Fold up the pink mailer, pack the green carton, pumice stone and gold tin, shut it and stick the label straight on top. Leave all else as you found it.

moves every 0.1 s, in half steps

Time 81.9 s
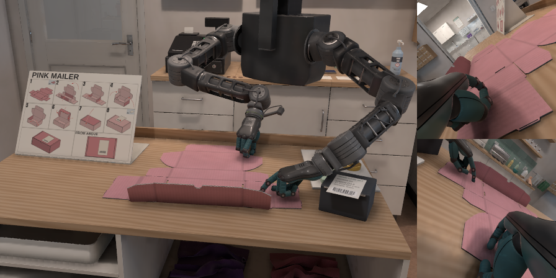C520 R538643576494599488457487411010t517529606i518565607m506543574r490540566e475583654 L553645502476597501597524497000t533422595i528390621m505460564r490463559e646584562

R499494497491500504500t501502500 Li497531506
R499482495490500506500
R497468494491500504500 Li497531506
R497468494t502504498
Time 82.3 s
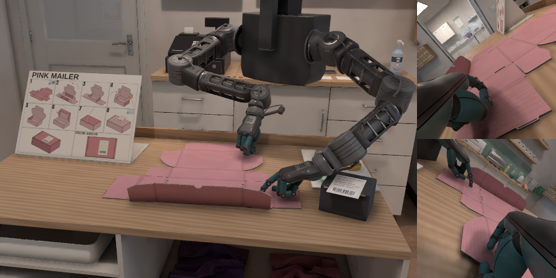C520 R538640575492598483457481412012t517527608i518565607m506543574r490540566e474582654 L553645502476597501597524497000t533422595i528389621m505460564r490463559e646584562

R496480495496502502500t502505497
Rt502506496
Rt501507496 Li497532506
hold
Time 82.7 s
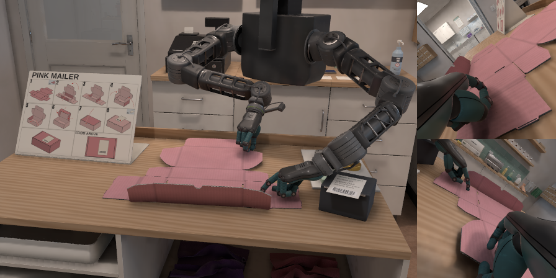C520 R537638575491598482457479412013t517526608i518565607m506543574r490540566e474581654 L553645502476597501597524497000t533422595i528388621m505460564r490463559e646584562

R499494495t502508496
R498474492497502501500t502508496
R495452488495504501500t502509496e500474491
R495436481494506503500
